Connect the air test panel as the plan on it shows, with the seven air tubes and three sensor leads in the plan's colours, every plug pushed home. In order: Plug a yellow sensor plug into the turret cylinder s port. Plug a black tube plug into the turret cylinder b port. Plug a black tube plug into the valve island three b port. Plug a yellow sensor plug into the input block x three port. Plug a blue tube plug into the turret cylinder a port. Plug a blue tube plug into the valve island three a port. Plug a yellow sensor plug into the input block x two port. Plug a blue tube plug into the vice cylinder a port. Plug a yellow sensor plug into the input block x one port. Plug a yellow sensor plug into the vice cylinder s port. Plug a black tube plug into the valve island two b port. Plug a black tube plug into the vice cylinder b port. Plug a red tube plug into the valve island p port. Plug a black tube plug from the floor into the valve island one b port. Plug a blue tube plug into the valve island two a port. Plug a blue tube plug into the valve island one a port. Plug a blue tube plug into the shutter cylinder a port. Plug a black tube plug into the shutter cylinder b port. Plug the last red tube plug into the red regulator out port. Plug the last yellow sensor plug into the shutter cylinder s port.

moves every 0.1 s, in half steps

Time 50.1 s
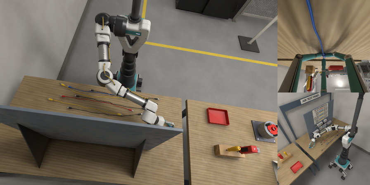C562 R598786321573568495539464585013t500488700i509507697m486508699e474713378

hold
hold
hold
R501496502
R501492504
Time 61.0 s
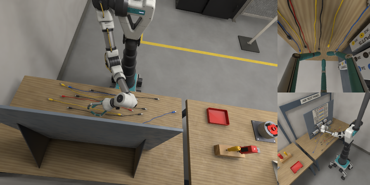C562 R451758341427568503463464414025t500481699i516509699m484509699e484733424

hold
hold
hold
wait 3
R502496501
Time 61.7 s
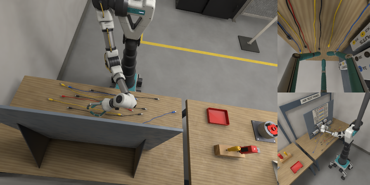C562 R450758341427568503462464415025t500481699i516509699m484509699e484732423

hold
hold
R462516490498512501500
R423538478498522501500
R392558470500526500500
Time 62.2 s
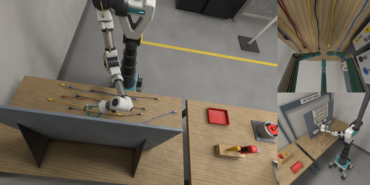C562 R445761340427568507458463417025t500481699i516509699m484509699e482731421

R391564469500520500500
R405562473500512500500
R421554477498506501500
R443542483
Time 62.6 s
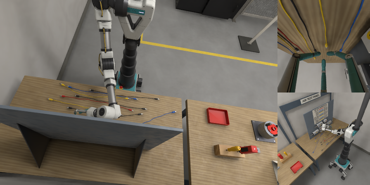C562 R426773334428568515450464422025t500481699i516509699m484509699e474727414

R463526488
R482514495
hold
R498500501
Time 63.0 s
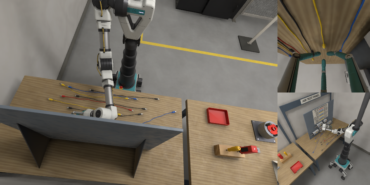C562 R422776333428568515450463422025t500481699i516509699m484509699e472726413

hold
hold
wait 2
R499510502500496500500
R493526504500492500500
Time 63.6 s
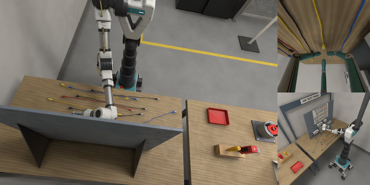C562 R422777333428568514451464421025t500481699i516509699m484509699e471726413

R490544507500490500500
R489552505499490498500
R495544504
R499532502
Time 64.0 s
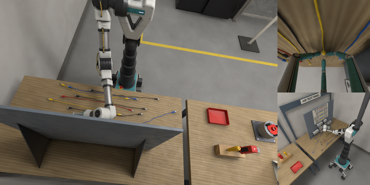C562 R420785333428568510454464419025t500481699i516509699m484509699e470729416

R503518503
hold
R502506501t500499501
Ri501499500
Rt500498502i502499500
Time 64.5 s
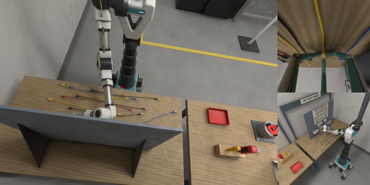C562 R420786333428568510454464419023t500483699i515510699m484509699e470729416

Rt500497502
hold
Rt500496501
hold
Ri502499501
Rt500496501
Rt500495502
Rt500513498i483490493m503499500
hold
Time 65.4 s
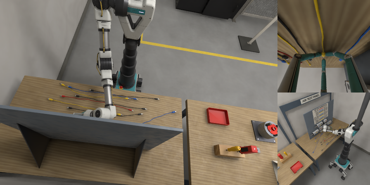C562 R420787333428568510454464419018t500485699i512506698m485509699e470729415

Rt500511498m502499500
Rt500505499i493489496
Ri496488497
Rt500505499i497488498
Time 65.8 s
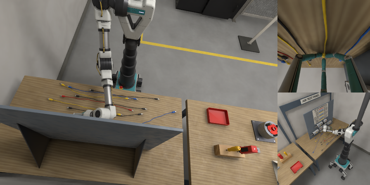C562 R420787333428569510454464419012t500489699i507508697m487508699e470729416

Rt500506499i496489498
hold
Ri493490496
hold
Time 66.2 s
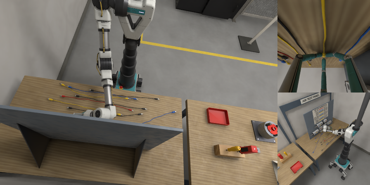C562 R420787333428569510454464419013t500489699i509508698m487508699e470729416

hold
hold
hold
hold
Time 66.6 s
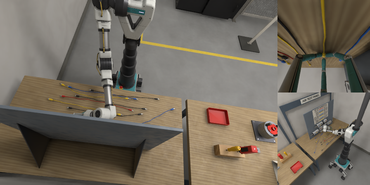C562 R420787333428569510454464419013t500489699i509508698m487508699e470729416

hold
hold
R501500502
R501494502
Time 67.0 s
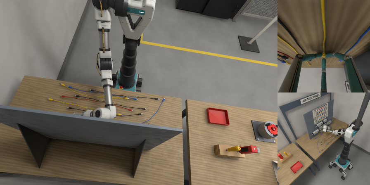C562 R420787333428569510454464419013t500489700i509508698m487508699e470729416

R501478504500496500500
R501460504500492500500
R500440506498480501500t500509498
R499428511499468502500t500510497
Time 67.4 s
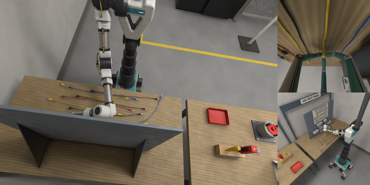C562 R420780333428569504460464416013t500488700i509507697m487508699e469731419

R498424513501460502500t500511497
R498424513501456502500
R496430514501456502500t500511497
R494438514501456502500t500510498
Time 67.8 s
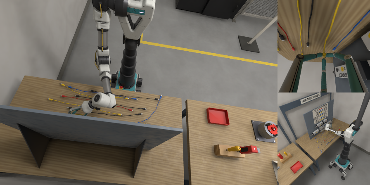C562 R419768334429569485484464408012t500490700i509508697m487508699e464739430

R492448515501456502500
R491458513500456500500
R489468513500454500500
R487476514500454500500
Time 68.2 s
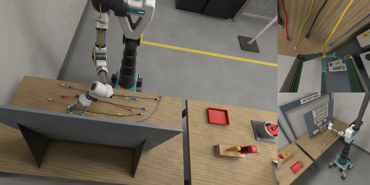C562 R418762334436569467509464407012t500490701i509508697m487508699e457743441

R488480516501454502500
R485480515499456502500
R485480515498456501500
R485480513500454500500
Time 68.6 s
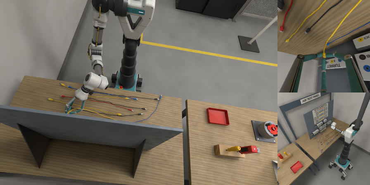C562 R416759336444568452530463412012t500490701i509508697m487508699e447746452

R485480515500454500500
R485482513500454500500
R485482513500454500500
R484482509500454500500
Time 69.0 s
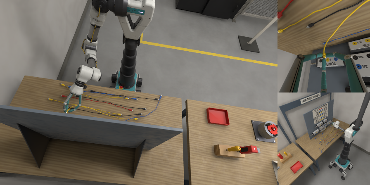C562 R413756337462568438556464425012t500490701i509508697m487508699e435745462

R485486500500456500500
R485490490500458500500
R485496475500460500500
R483504463499462498500
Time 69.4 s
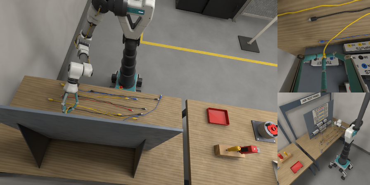C562 R412755334478569431573464442012t500490701i509508697m487508699e422740468

R482510451499466498500
R483514447499470498500
R486512452498476501500
R492508465498484501500
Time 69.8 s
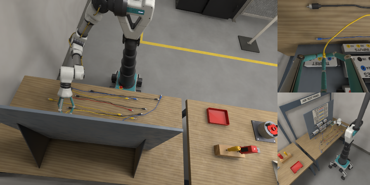C562 R409758325491568428581464455012t500490701i509508697m487508699e413735465

R496502480
R500500492500496500500
hold
hold
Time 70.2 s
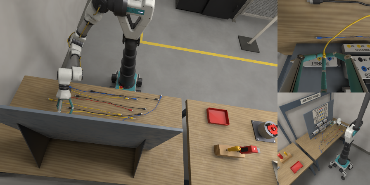C562 R409758323493568427583463457012t500490701i509508697m487508699e412733463

hold
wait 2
R490498494502504499500
R477500486506510500500
R468502476508512500500
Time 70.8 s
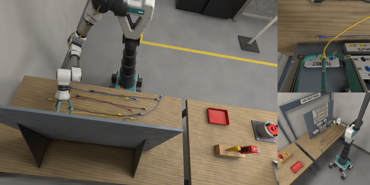C562 R406759321490570429581464454012t500490701i509508697m487508699e412733461

R470504473510512499500
R480500474
R490498478
R497496482
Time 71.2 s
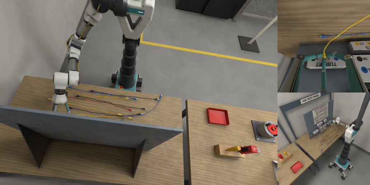C562 R402760317488572432579465449012t500490701i509508697m487508699e412732455

R500496485
R501496489
R501494487
R501494487
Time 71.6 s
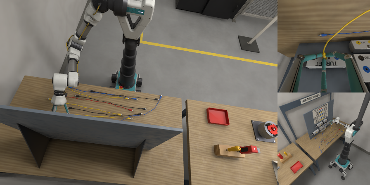C562 R402759315488572432579466449013t500490701i510507697m487508699e412731452

R502496487
R504496491
hold
hold
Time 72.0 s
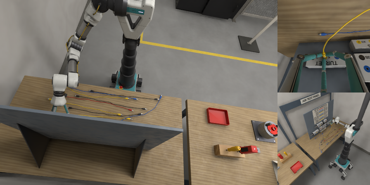C562 R402759314488573432579466449013t500489701i512506698m487508699e412731451

hold
hold
hold
hold
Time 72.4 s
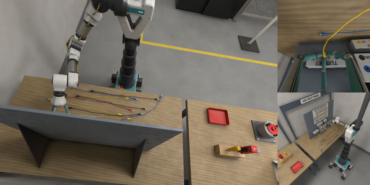C562 R402759314488573432579466449013t500489701i512506698m487508699e412731451

hold
hold
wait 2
Rt500507498i494494498
R503496497498500501500t500502500i498499500
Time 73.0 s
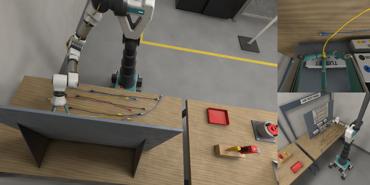C562 R402759314488573432579466449013t500489701i512506698m487508699e412731451

R502498499492500502500t500499500i501500500m499500500
R503502503484498502500t500499500i501501500m498501500
R503506512474496505500t500498499i501501499m497502500
R503510518466496505500t500498499i502501499m497502500
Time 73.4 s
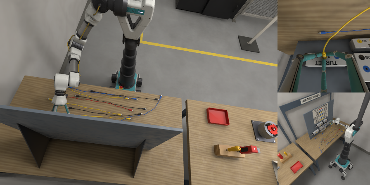C562 R402760314488565425580462453018t500487701i514508698m484509699e413733455

R504512520460494507500t500492499i506503500m495503500
R504512522456494506500i507504501m497502500
R504512522456494506500t500496499i504503502m499500500
R504514522456494506500i501501501m502499500
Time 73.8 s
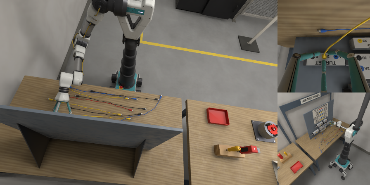C562 R402761316488545411583455466030t500480700i520512699m481511699e419739469

R501512518460494505500i498499501
R502510516466494504500i497498501
R501506512474496503500i497498500
R503504510482498503500t500501500i498499500
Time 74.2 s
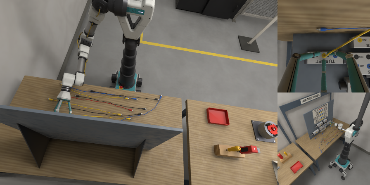C562 R403762318491527404585452478027t500480700i517510699m483510699e426742476

hold
hold
hold
hold
Rt500514498i483490494m516490495
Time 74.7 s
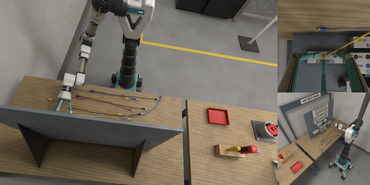C562 R403762318491525404585452479026t500481700i517510700m483510699e429743477

hold
Rt500514497i485491494m515491494
Rt500514496i484492493m517492493
Rt500515496i483492493m518492492
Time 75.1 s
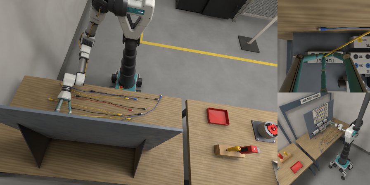C562 R403762318491524403585452479004t500493698i507503697m491504697e429743477

Rt500513496
Ri483490492m517490492
R502498499500500500500
hold
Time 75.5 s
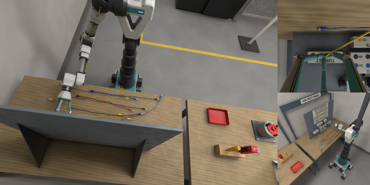C562 R402762318490524403585452479003t500494699i507504697m492505697e429744477

hold
hold
R501494498
R503492495
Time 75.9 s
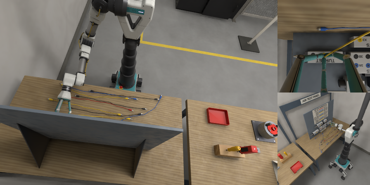C562 R402762318490524403585451479003t500494699i507504697m492505697e429744477

R502492491
R502494485
R501494481
R500494477
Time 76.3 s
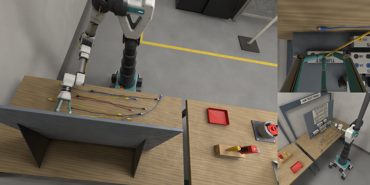C562 R402761318490525404585451479003t500494699i508503697m492505696e428743476

R499494475
R500496477
hold
hold
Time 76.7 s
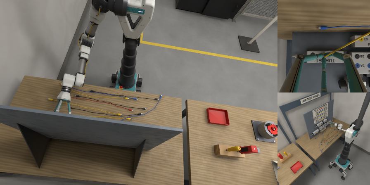C562 R402761316490525404585452479003t500494698i508503697m493505696e428743475

R501496481
hold
hold
hold
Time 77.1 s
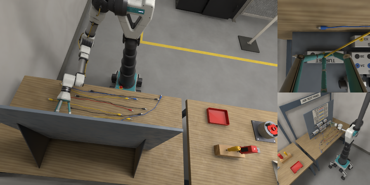C562 R402761316490525404585452479003t500494698i508503697m493505696e428743475

hold
hold
R501496489
R503498495
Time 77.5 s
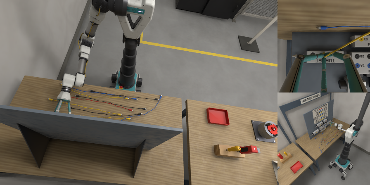C562 R402761316490525404585452479003t500494698i508503697m493505696e428743475

R502498501
R504498507
hold
R504496505
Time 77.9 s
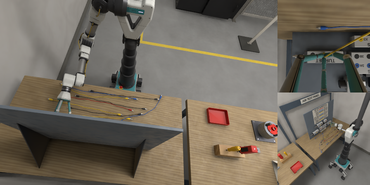C562 R402761317490524403585451479003t500494699i508503697m492505696e428743476

hold
hold
hold
Rm517490492
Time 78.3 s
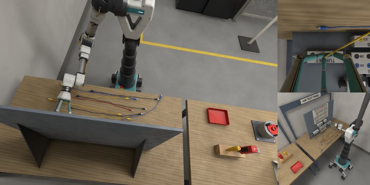C562 R402761317490524403585451479002t500494699i507503697m492505696e428743476

hold
hold
Rt500491501i505504503m495502503
R504494505t500484501i511507503m489505504
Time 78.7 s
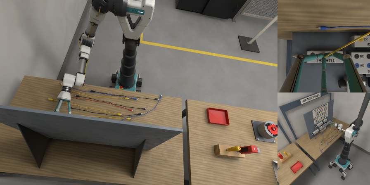C562 R402761317490524403585451479004t500493699i508504697m492505697e428743476

R503480512t500482501i512508503m488506504
R503462518502500499500t500494500i506504501m493504501
R503446524512500499500t500502500i500501500m500501500
R504438530526500497500i498499499m502499499e423462516
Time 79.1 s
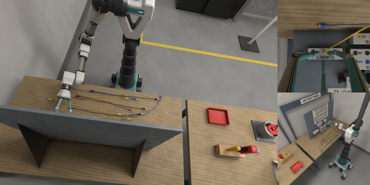C562 R403757319490526404585451478029t500479699i518511700m482510700e426742479

R507438531536498496500e401446503
R516444533543498496500i499499500e395438488
R543452535543492498500e403438482
R573462537539488499500
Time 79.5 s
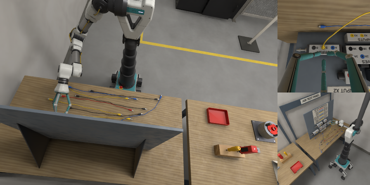C562 R404749324492544411584455470026t500481700i517510699m483510699e410733478

R602476537529482498500
R620490534518478499500
R628498532510476499500
R631502529506476500500
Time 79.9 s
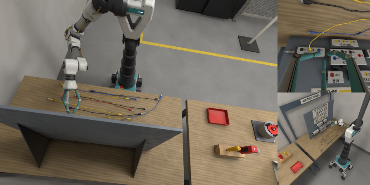C562 R421747331501558419587459471025t500481700i516510700m483510699e405730476

R631504529504476501500
R633504529504476501500e521514492
R631504529504476501500e522516490
R630504527504476499500e525518487
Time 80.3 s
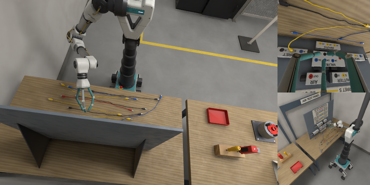C562 R447748337513561422590461484025t500481700i516510700m483510699e409733474

R630504527504476499500e527518484
R630502527504476501500
R633502529504476501500
R633504529504476501500
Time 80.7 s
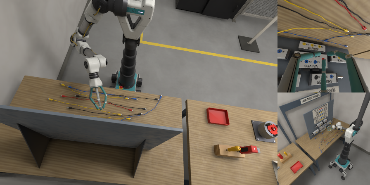C562 R470749341523563426592461496025t500481700i516510700m483510699e415737470

R630504527502476501500
R630504527502476501500e544520471
R630504527502476501500e548520470
R633504529504476501500e551520467
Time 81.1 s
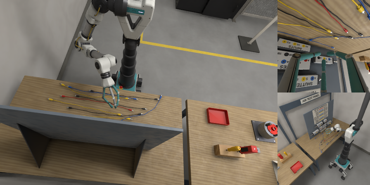C562 R493751346532564431592462508025t500481700i516510700m483510699e423740465

R633504529504476501500e552518464
R633506529504476501500e556516463
R630508527502476501500e559516465
R630512527502478501500e562514468
